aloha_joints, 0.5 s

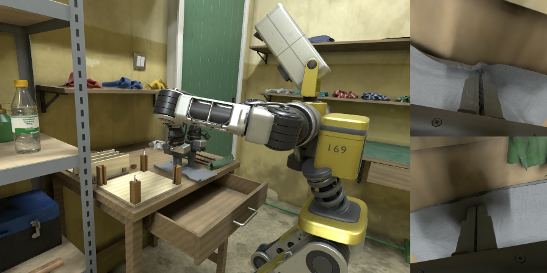R joints 90 11 -102 70 -83 73 145, 510 -1 818, 0 12 -99, -100 -5 -1, 1. L joints 98 23 -115 80 -74 65 145, 506 87 817, 0 -12 -99, 100 5 -1, 2. Torso joints 332. Base. Camera -130 791 1182, 57 -79 -22, -80 -59 6
[1.712, 0.399, -2.000, 1.403, -1.290, 1.132, 2.532, 0.02, 1.565, 0.187, -1.775, 1.221, -1.442, 1.273, 2.533, 0.01, 0.332, 0.000, 0.000, 0.000]

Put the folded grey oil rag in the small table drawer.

[1.740, 0.404, -1.986, 1.410, -1.273, 1.164, 2.532, 0.05, 1.593, 0.195, -1.760, 1.236, -1.426, 1.299, 2.539, 0.05, 0.332, 0.000, 0.000, 0.000]
